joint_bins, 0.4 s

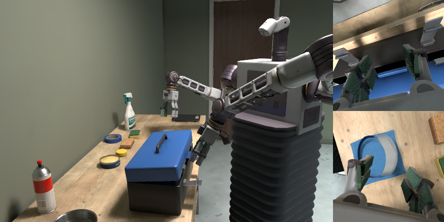R joints -49 35 73 128 -100 105 -28, 239 -586 173, 24 15 -96, 27 -96 -8, 73. L joints 118 23 -125 121 -104 40 -123, 476 -51 153, 32 -34 -89, 73 68 0, 69. Torso joints 442. Camera 1155 731 624, -54 -80 -26, -82 57 -3

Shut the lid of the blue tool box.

128 128 128 128 128 128 128 167 120 127 123 129 105 125 143 136 128
